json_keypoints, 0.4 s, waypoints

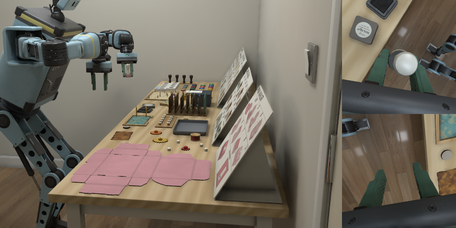R 378 -199 174, 0 -1 -100, 100 0 0, 44. L 419 200 176, 15 -45 -88, -94 -33 0, 32. Base. Camera 964 -2091 533, -13 96 -24, 99 13 0
{"right": {"points": [377.5, -198.1, 293.8, 345.8, -199.2, 173.8, 409.6, -199.1, 173.9]}, "left": {"points": [400.4, 254.0, 282.1, 394.4, 191.8, 176.4, 443.3, 209.0, 176.2]}, "base": [0.0, 0.0, 0.000]}

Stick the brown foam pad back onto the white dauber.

{"right": {"points": [378.1, -199.8, 293.3, 346.5, -200.7, 173.2, 410.3, -200.6, 173.4]}, "left": {"points": [400.8, 252.4, 282.3, 397.7, 191.4, 176.5, 440.7, 206.5, 176.3]}, "base": [7.3, -37.2, 0.000]}
